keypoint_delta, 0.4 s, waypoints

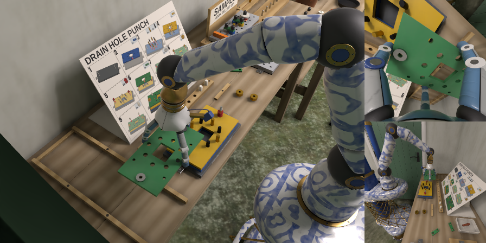R -12 681 533, -1 100 2, -55 1 -84, 137, tips 0 -75 148, 67 38 147, -67 38 148. Base. Camera 768, 2 75 67, 100 -2 0

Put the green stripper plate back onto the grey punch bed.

R568498569494501486510500511t498506501i455490503m544492502 B500500500
